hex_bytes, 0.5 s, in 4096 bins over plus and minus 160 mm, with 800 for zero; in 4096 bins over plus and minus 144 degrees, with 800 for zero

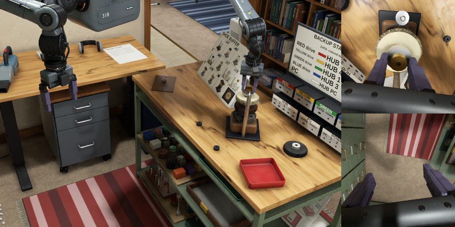R -347 704 1157, 0 100 0, 66 0 75, 94. L 383 869 1588, 0 100 0, -97 0 25, 41. Base. Camera 1099, 2 54 84, 100 -3 0

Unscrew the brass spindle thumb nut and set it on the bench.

8008008008008008000008007FB7FB800800867FE0800800800
